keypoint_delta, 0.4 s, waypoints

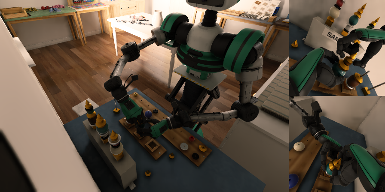R -18 566 475, 23 97 13, 59 -3 -80, 20, tips 17 23 106, 17 71 108, 6 43 74, -10 41 65, -21 39 60. L -15 606 471, -82 33 46, 49 -1 87, 38, tips 15 -17 124, 24 -70 126, 6 -69 125, -10 -42 56, -22 -42 51. Base. Camera 702, 0 66 76, 100 -1 0

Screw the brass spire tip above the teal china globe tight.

R506501494491500499491500523t501505500i501491500m500500500r500499501l500501500 L500500500494500487508499513t503468492i498516496m500514495r499500501l501501501 B500500500
